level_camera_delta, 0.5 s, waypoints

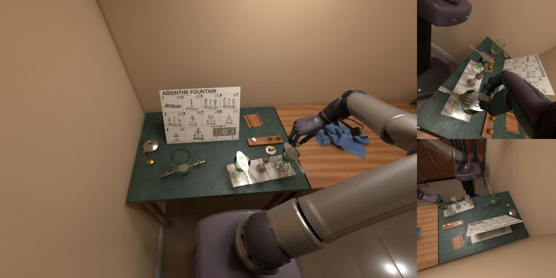R 379 581 424, 0 100 0, -100 0 -8, 14, tips 15 31 125, 24 60 126, 6 60 125, -10 42 59, -22 40 54. Base. Camera 795, 0 79 61, 100 0 0

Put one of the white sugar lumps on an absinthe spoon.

R501537497499486500486t501507498i499496499m500496499r500500500l500499501 B500500500
